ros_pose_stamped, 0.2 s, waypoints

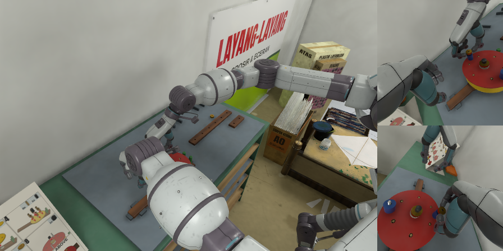R 849 186 952, -1 1 -100, 57 82 0, 13, tips 24 35 133, 27 80 134, 8 56 87. L 833 373 1002, -1 0 -100, -89 45 1, 34, tips 21 -31 153, 34 -85 154, 9 -86 154. Base. Camera 499 808 1677, 27 -73 -63, -92 -39 7
right_pose: {position: {x: 0.8487, y: 0.1860, z: 0.9523}, orientation: {x: -0.296, y: -0.955, z: -0.003, w: 0.005}}
right_gripper: {position: 0.0125}
right_thumb: {thumb_x: 0.0241, thumb_y: 0.0348, thumb_z: 0.1333}
right_index: {index_x: 0.0268, index_y: 0.0795, index_z: 0.1344}
right_middle: {middle_x: 0.0084, middle_y: 0.0559, middle_z: 0.0865}
left_pose: {position: {x: 0.8327, y: 0.3733, z: 1.0019}, orientation: {x: 0.524, y: -0.851, z: -0.005, w: 0.006}}
left_gripper: {position: 0.0339}
left_thumb: {thumb_x: 0.0209, thumb_y: -0.0310, thumb_z: 0.1532}
left_index: {index_x: 0.0339, index_y: -0.0851, index_z: 0.1542}
left_middle: {middle_x: 0.0091, middle_y: -0.0856, middle_z: 0.1544}
base: {forward: 0.0000, left: 0.0000, turn_left: 0.000}

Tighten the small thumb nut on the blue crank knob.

right_pose: {position: {x: 0.8487, y: 0.1859, z: 0.9527}, orientation: {x: -0.296, y: -0.955, z: 0.003, w: 0.002}}
right_gripper: {position: 0.0135}
right_thumb: {thumb_x: 0.0151, thumb_y: 0.0348, thumb_z: 0.1333}
right_index: {index_x: 0.0358, index_y: 0.0795, index_z: 0.1344}
right_middle: {middle_x: 0.0084, middle_y: 0.0559, middle_z: 0.0867}
left_pose: {position: {x: 0.8331, y: 0.3735, z: 1.0024}, orientation: {x: 0.525, y: -0.851, z: -0.003, w: 0.005}}
left_gripper: {position: 0.0346}
left_thumb: {thumb_x: 0.0211, thumb_y: -0.0320, thumb_z: 0.1532}
left_middle: {middle_x: 0.0090, middle_y: -0.0861, middle_z: 0.1543}
base: {forward: 0.0005, left: 0.0001, turn_left: 0.000}
